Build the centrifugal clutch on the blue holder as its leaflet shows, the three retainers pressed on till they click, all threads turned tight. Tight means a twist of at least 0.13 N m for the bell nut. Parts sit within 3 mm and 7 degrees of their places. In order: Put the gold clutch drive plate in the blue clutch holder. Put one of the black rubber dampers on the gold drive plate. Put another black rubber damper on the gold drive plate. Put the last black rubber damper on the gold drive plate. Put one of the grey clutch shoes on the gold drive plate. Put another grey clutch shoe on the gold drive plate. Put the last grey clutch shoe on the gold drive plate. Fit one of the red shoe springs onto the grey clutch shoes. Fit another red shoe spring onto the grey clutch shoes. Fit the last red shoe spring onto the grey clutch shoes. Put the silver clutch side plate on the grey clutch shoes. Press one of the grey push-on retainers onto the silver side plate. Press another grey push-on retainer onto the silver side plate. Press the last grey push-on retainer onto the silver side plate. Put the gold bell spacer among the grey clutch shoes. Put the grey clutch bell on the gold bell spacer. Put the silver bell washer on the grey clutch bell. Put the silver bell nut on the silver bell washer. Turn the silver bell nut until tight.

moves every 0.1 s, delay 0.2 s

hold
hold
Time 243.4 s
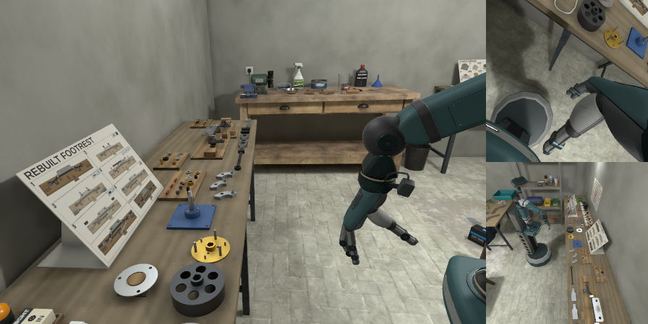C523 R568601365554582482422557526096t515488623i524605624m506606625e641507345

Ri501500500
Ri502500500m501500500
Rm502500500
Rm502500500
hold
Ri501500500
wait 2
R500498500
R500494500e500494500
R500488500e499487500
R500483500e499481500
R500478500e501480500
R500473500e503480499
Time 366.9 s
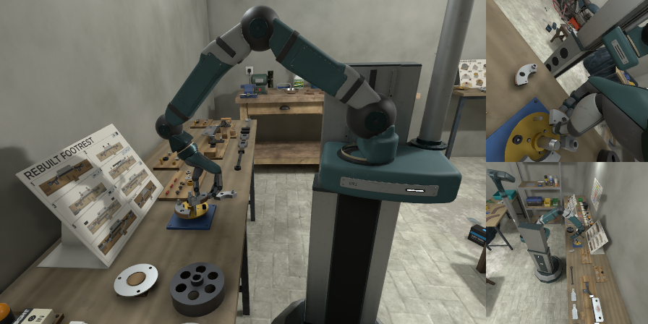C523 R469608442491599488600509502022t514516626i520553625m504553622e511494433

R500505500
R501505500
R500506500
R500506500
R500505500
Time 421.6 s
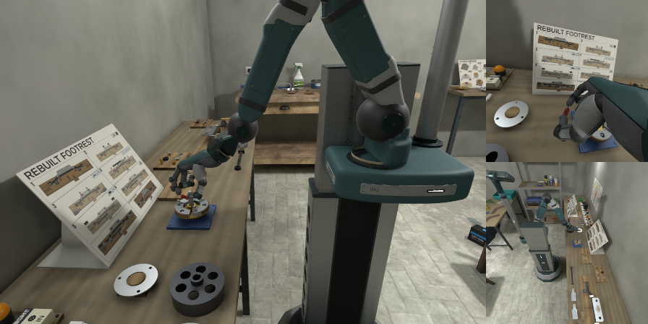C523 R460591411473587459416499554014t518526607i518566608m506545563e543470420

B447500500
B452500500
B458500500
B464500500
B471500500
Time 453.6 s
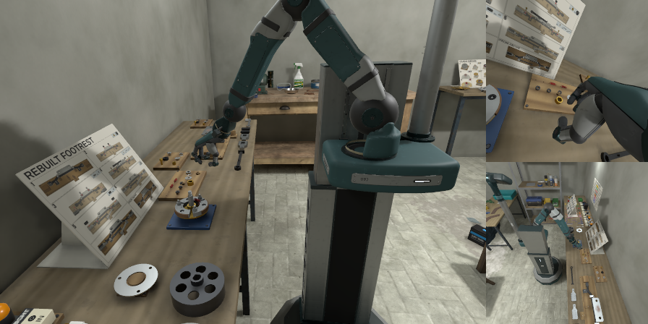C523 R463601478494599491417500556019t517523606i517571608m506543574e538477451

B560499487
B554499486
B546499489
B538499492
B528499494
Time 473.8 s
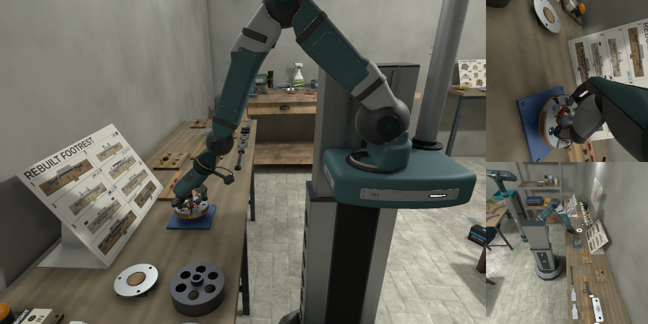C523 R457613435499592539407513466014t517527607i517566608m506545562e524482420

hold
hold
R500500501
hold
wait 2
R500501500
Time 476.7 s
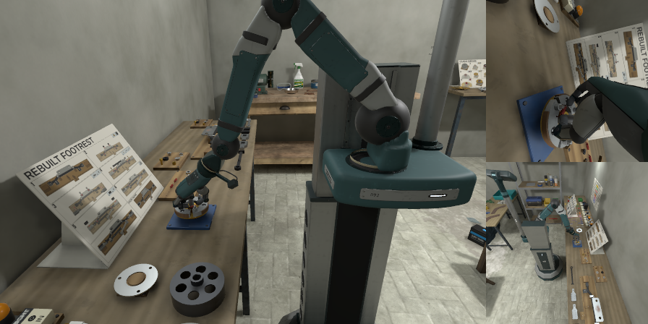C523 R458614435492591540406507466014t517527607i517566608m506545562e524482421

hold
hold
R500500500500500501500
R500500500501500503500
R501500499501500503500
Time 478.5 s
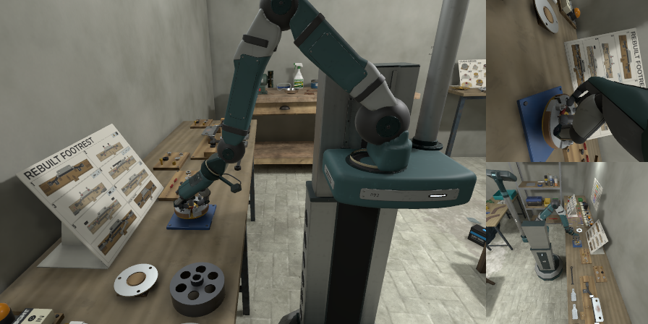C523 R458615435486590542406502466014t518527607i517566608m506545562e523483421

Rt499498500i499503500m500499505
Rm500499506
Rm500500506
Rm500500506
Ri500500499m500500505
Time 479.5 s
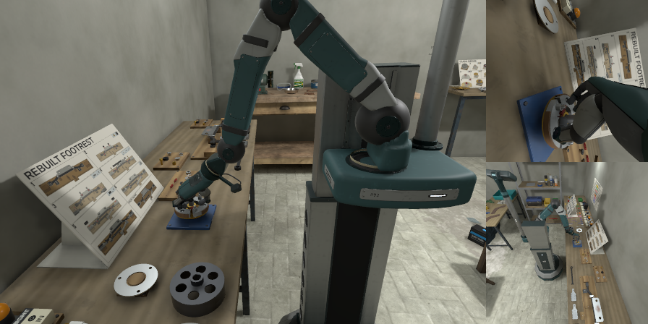C523 R458615435486590542406502466019t517523607i517570607m506544574e523483421

R484472497484517506500
R478472497479522508500
R475475496476524509500
R476479496475525510500
R477487496474525510500
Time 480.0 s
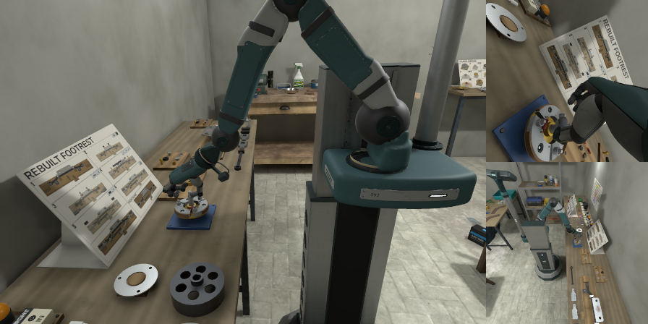C523 R450603433486597521401487494019t517523607i517570607m506544574e529478420

R476494496474524510500
R476500495474523510500
R477501495473522510500
R477501496473522510500
R478502496473521510500
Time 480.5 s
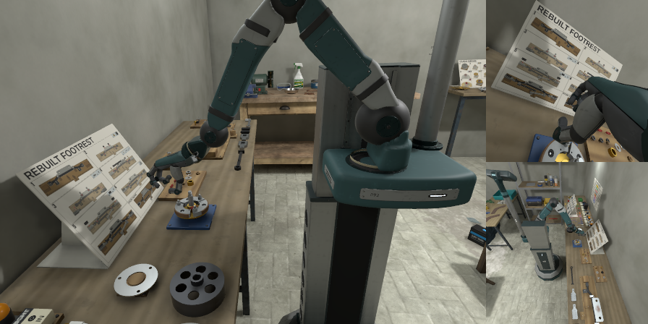C523 R437598429470594482413481546019t517523607i517571607m506544574e524481420

R481502496476518509500
R485501497480514507500
R490501498486510505500
R493501499491506504500
R496501499496503502500
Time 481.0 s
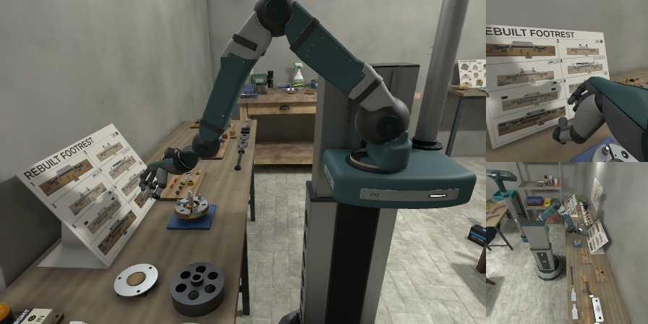C523 R426598426448574459436497576019t517523607i517571607m506544574e519487420

R499500500
hold
hold
hold
B506500500
B517500500
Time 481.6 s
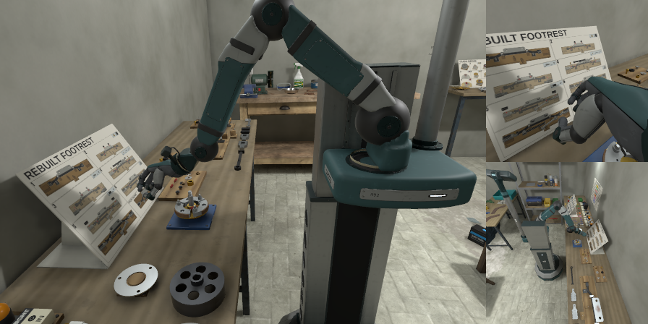C523 R424598426444571457439500579019t517523607i517571607m506544574e518488420

B530500498
B541500496
B550499495
B557499496
B563499498
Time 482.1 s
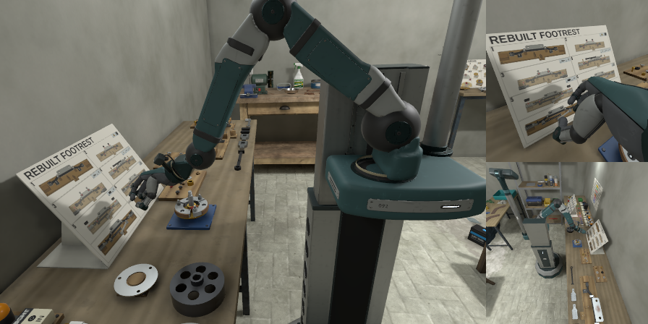C523 R423598408444571456438500579019t517523607i517571607m506544574e517488403

B566499499
B565499499
B562499501
B557500501
B551500502
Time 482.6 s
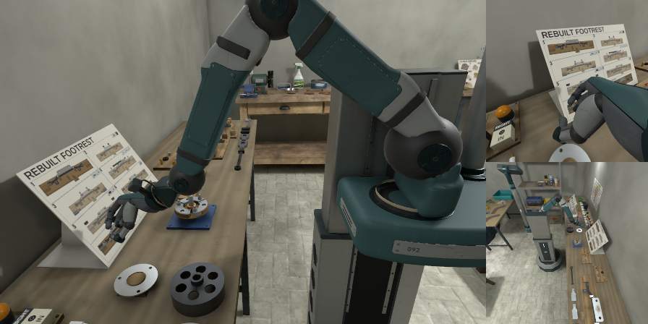C523 R420598375444571457439500579019t517523607i517571607m506544574e514488369

B541500500
B530500500
B518500500
B507500499
B501500494
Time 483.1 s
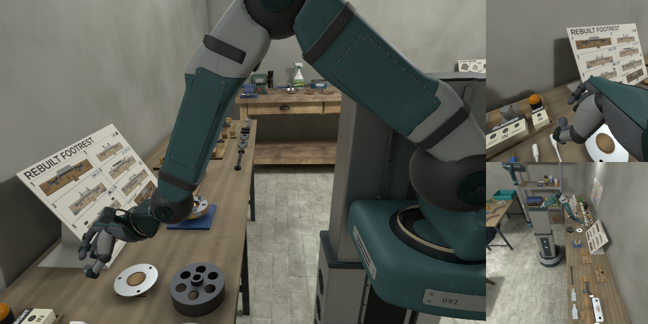C523 R419598355444571457439500579019t517523607i517571607m506544574e512488349

B499500484
B499500472
R500500500 B500500461
B500500451
B500500442
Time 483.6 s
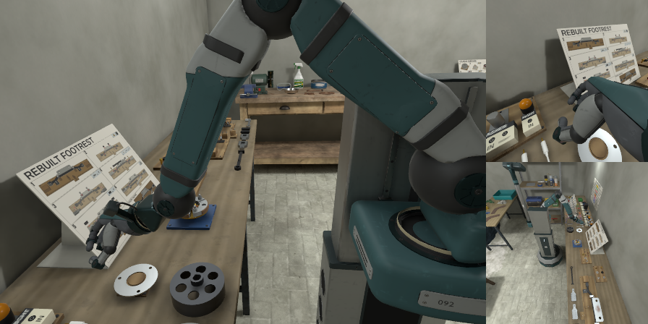C523 R419598367441571461445500584019t517523607i517571607m506544574e512488354

B500500435
R500500501 B501500429
B500500424
B500500421
B500500420
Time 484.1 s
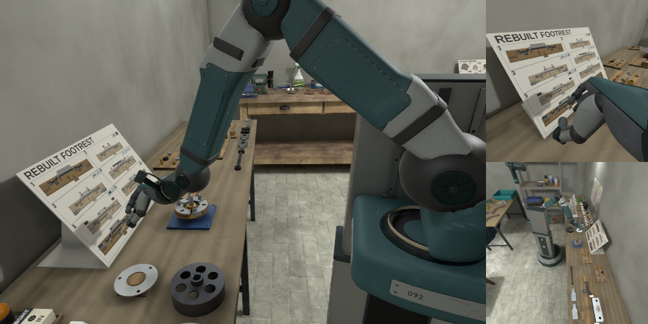C523 R427598405433571477468500595019t517523607i517571607m506544574e514488370

B501500421
B501500424
B500500427
B500500432
B500500439
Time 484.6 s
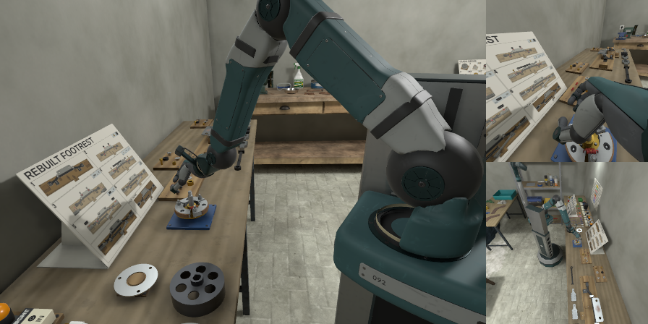C523 R448598446430571497496500600019t517523607i517571607m506544574e521488387

B500500448
B500500457
R500500500 B501500468
R500499499 B500500478
B500500489
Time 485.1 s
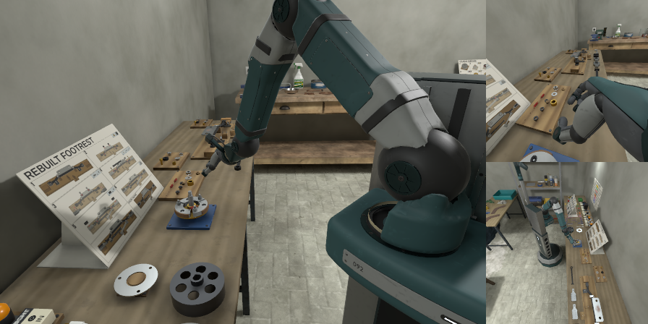C523 R467598468430571510514500599019t517523607i517571607m506544574e528488396

R500500499
hold
hold
hold
R491505508500499500500
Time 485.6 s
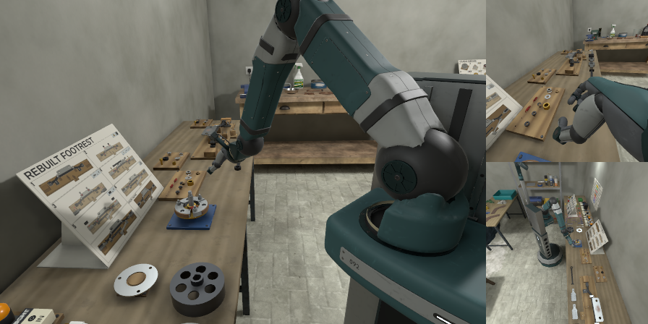C523 R469598469430571512516500599019t517523607i517571607m506544574e529488397

R480511517
R471517525500498500500
R466520529500498500500
R464521531500498500500
R463521532500498500500
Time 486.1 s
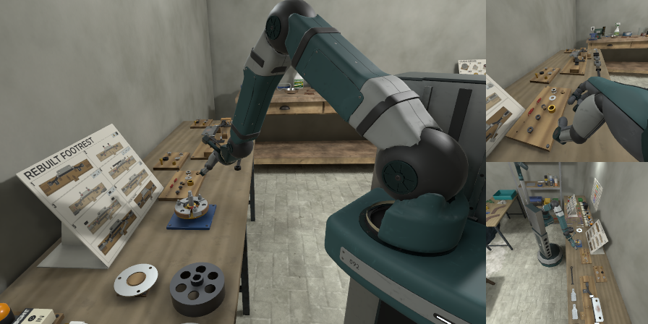C523 R460604477430571510514500599019t517523607i517571607m506544574e525495401

R463521533
R465521532501499501500
R470518527501499501500
R476514522501499500500
R484509516
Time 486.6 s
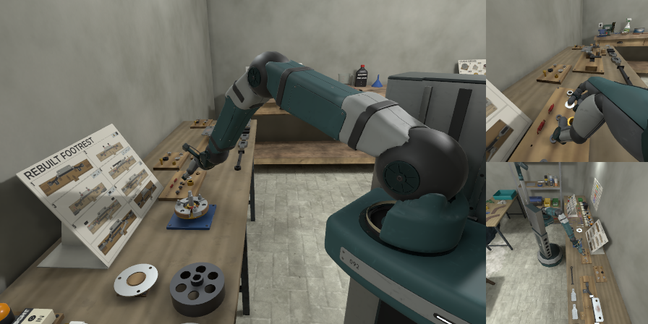C523 R438616494430571507510501599019t517523607i517571607m506544574e514522410

R491506511
R496503507
R498501502
hold
hold
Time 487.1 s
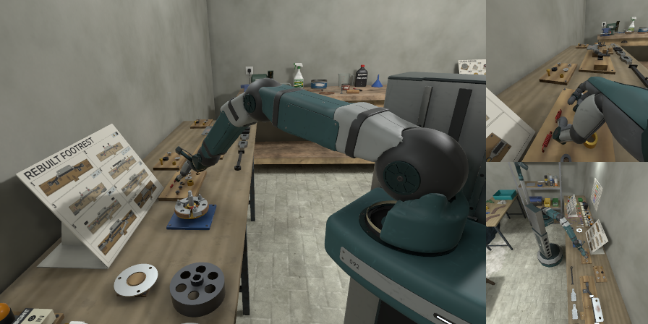C523 R433619499430571507509500600019t517523607i517571607m506544574e512531411

R501500500500500500500
hold
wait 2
R497503501
R493506502500499500500
R491508502
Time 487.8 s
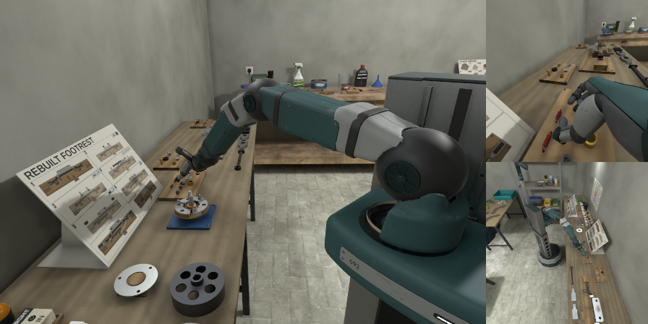C523 R432620499430571507509500600019t517523607i517571607m506544574e512532411

R491507501500499500500
R493507500
R495504501
hold
R499500500
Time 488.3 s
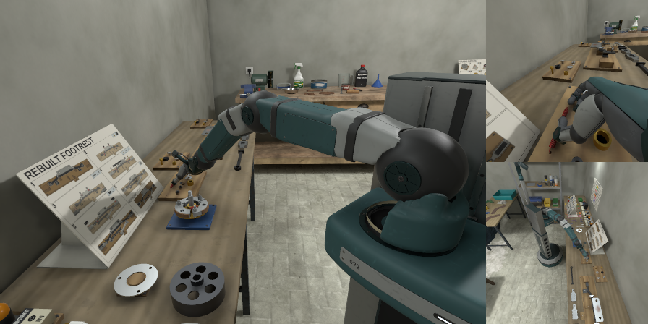C523 R428623500430571505508500600019t517523607i517571607m506544574e511539411

hold
hold
hold
hold
R501500500
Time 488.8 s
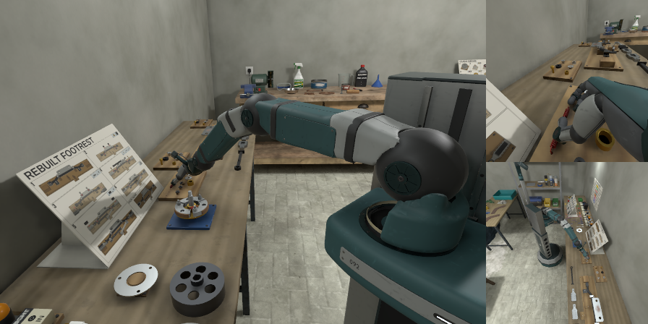C523 R428623500430571505508500600019t517523607i517571607m506544574e511539411

hold
hold
R500500500
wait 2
Rt501505500i501495501
hold
Ri501495500
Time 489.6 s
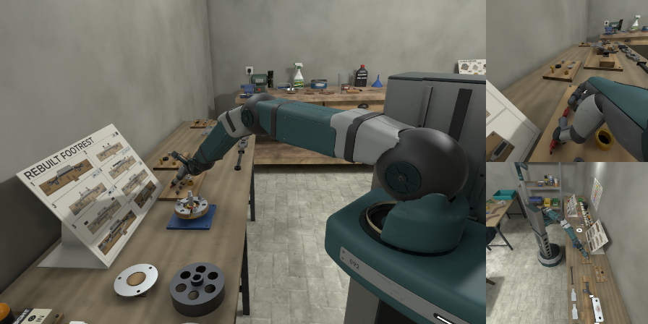C523 R428623500430571506508500600019t517523607i517570607m506544574e511539411

Ri500496500
Rt499499499i500497499
Rt499502498i500496498m500500497
Rt500504497i501495497
Ri501496498m500500497
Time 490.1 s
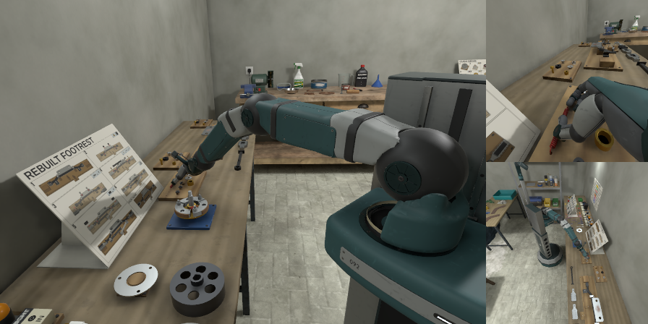C523 R428623500430571506508500600014t517525607i517566608m506544574e511539411

Rt500504498m500500497
Rt500502500i501496499m500500497
Rm500500497
hold
Rt500502499
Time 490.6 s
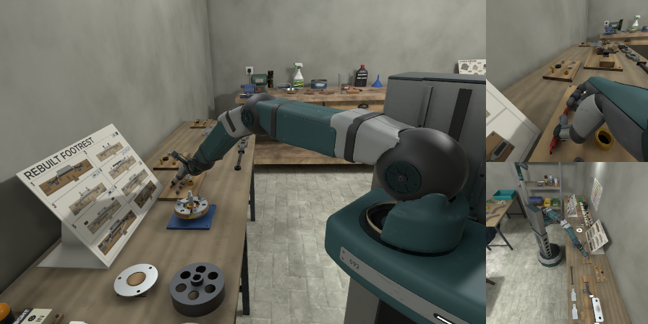C523 R428623500430571506508500600014t518526607i518566608m506544569e511539411

hold
hold
hold
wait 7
R500499500
R500497500
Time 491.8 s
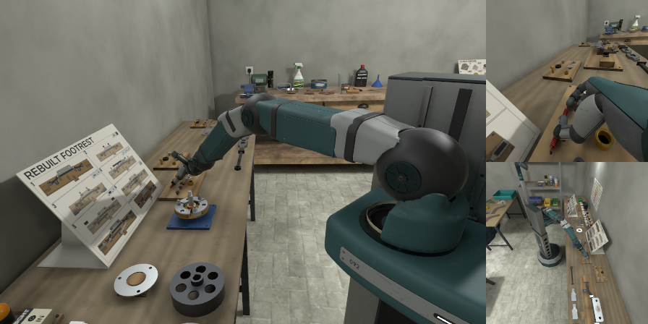C523 R428623500430571506508500600014t518526607i518566608m506544568e511539411

R500495500
R501493499
R503490495
R506487489500499499500
R510486480
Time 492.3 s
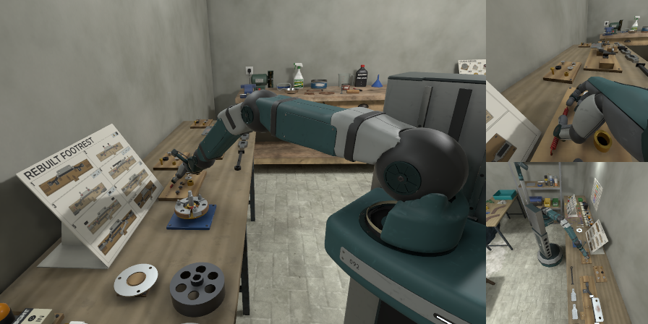C523 R429621499430571506508500600014t518526607i518566608m506544568e511535411

R513487473
R515488470500499500500t500503498i500496498
R515488470500498499500i500495498m500501499
R514489469t500504498m500501498
R514489469i501494498m500500497
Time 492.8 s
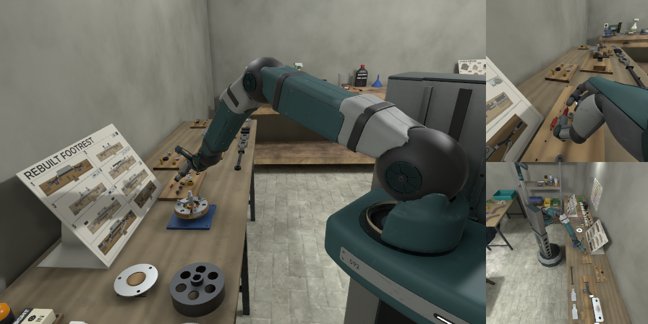C523 R436614486430571505506500600014t518526607i517566608m506544567e513516406

R514489469499499499500t500505497i501493497m500500497
R514488469500498499500t500505498
R514488468m500501498
R514489468500498499500
R514489469
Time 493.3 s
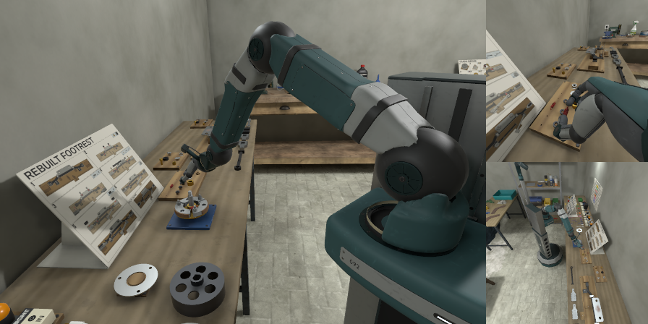C523 R445607470431572503504499600014t518526607i517566608m506545564e517501400

R514489469499498500500
R514489469
R514489469499498499500
R514488469500498499500
R514488469500498499500
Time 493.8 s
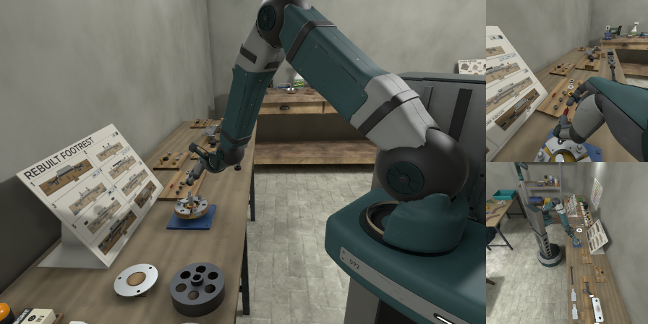C523 R454601454431573501501500600014t518526607i517566608m506545563e521489392

R514489469500498500500
R514489469500498500500
R514489469500498499500
R514489470499498499500
R512490473499498499500
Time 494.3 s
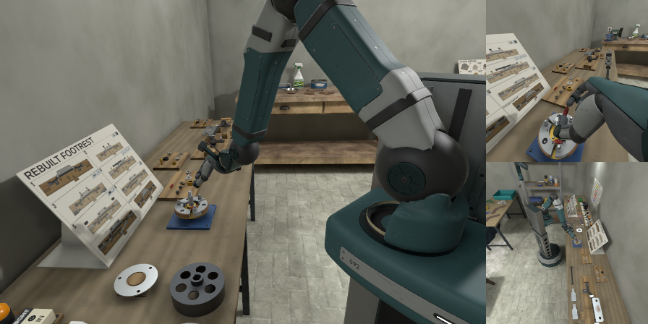C523 R462595437432573498497499600014t518526607i517566608m506545563e527479383

R510492477500498500500
R507494482500498500500
R505495487t499503498i501495498
R502497493t499502498i501496498m500499501
Rm500499503
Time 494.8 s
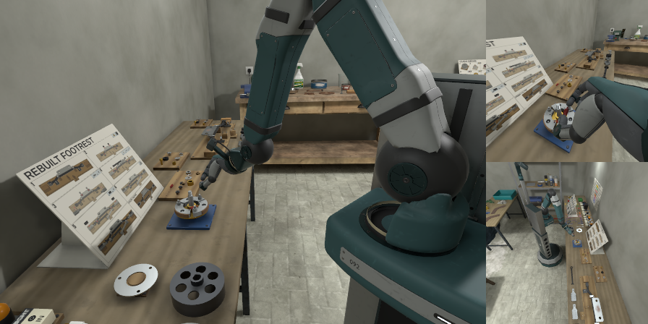C523 R468591427432573496494500600014t518526607i517566608m506545563e532473376

hold
Rm500500503
hold
hold
hold
B500500502
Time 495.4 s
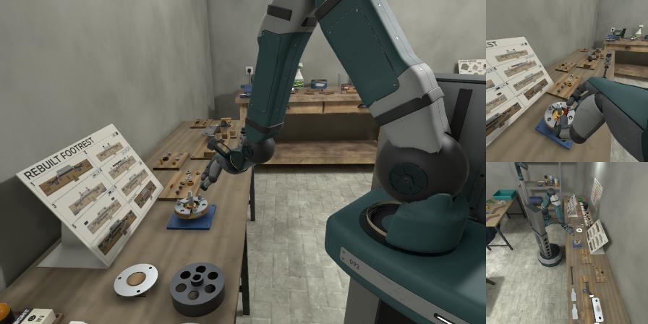C523 R468591426432573496494500600014t517526607i518566608m506544567e532473376

B499500509
B498500520
B498500532
R500500499 B497500542
B496500551
B495500559
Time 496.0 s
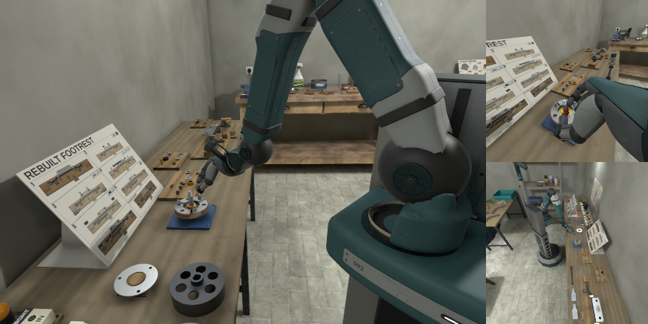C523 R465591420432573492489500599014t517526607i518566608m506544567e531473374

B495500565
B495500571
R500500499 B494500576
R500500499 B494500579
B494500580
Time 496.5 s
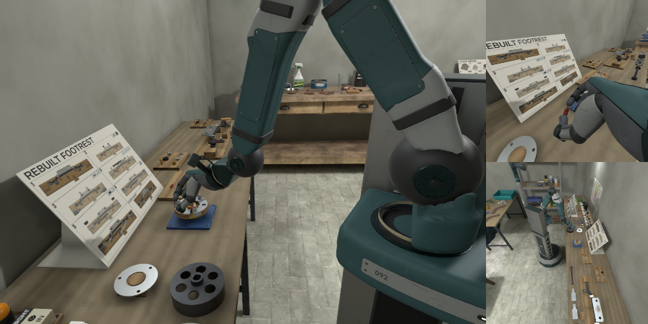C523 R454591392437573475464500593014t517526607i518566608m506544567e529473363

B494500580
B493500579
B494500576
B494500571
B495500565
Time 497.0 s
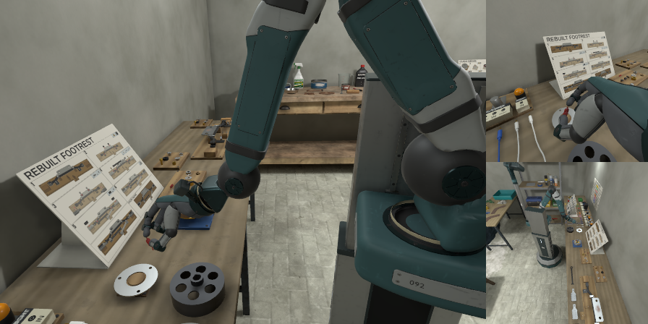C523 R450591357447573458438500579014t517526607i518566608m506544567e531473351

B495500558
B496500549
R500500500 B497500539
B498500529
R499500500 B498500519
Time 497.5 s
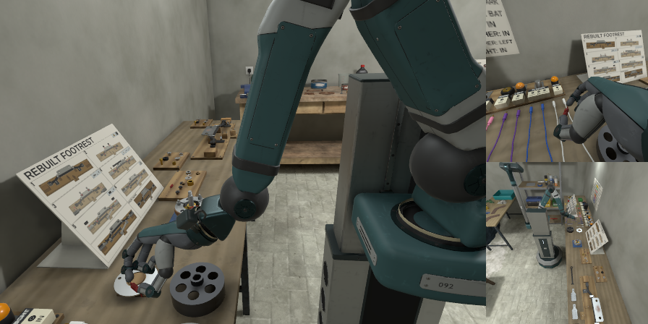C523 R454591333456573448424500564014t517526607i518566608m506544567e533473345

B499500508
R500500501 B496500501
B489500499
B480500500
B471500501
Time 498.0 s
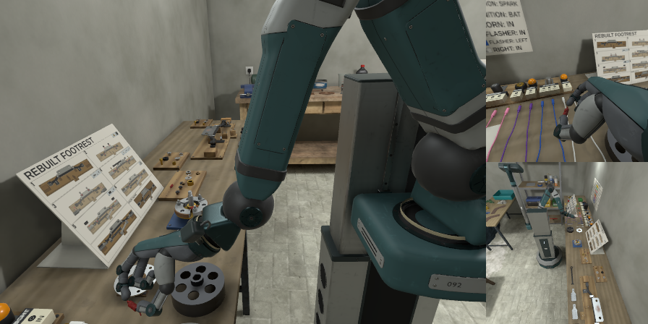C523 R456591327459573446420500560014t517526607i518566608m506544567e534473345

B463500501
B456500501
B449500501
B443500501
B438500501
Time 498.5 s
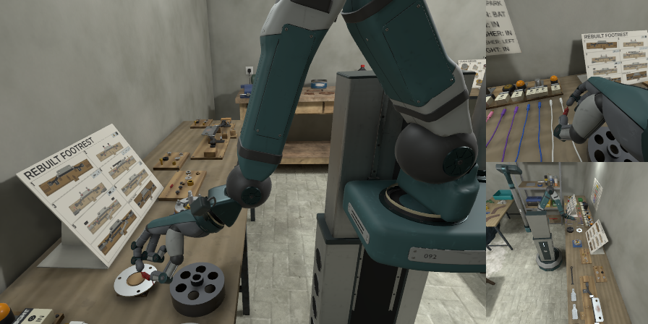C523 R456591346459573446420500560014t517526607i518566608m506544567e535473366

B434500501
B431500501
B430500500
B429500500
B429500500
